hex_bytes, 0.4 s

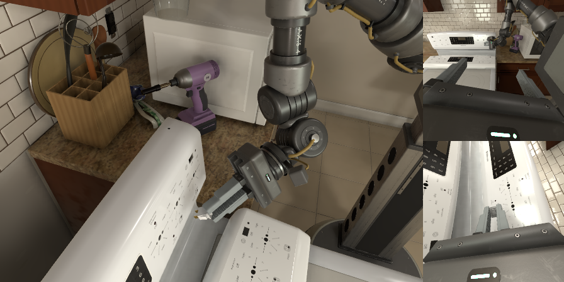R 19 448 296, -77 33 -55, -46 -88 11, 14. L 653 258 195, -94 18 28, 32 23 92, 110. Camera 621, 2 69 72, 100 -3 0

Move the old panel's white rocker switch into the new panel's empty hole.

7D26B086AA378BE9D6FF27FF7FE800800800800000
